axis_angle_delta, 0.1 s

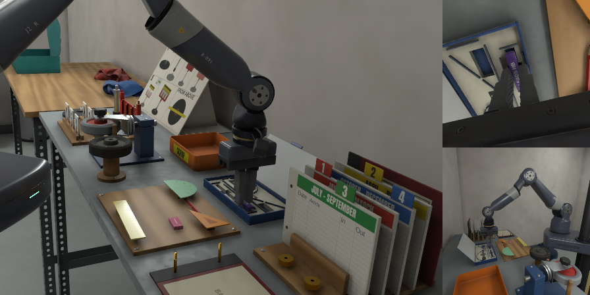R 522 302 26, -1 0 -100, -70 -72 0, 11. Base. Camera 720 -579 426, -26 91 -31, 95 29 5

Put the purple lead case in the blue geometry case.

position: 0.1 0.0 -0.1; rotation: -0.11 0.10 -0.99 0.5; gripper: 0.8
base: 0.0 0.0 0.0
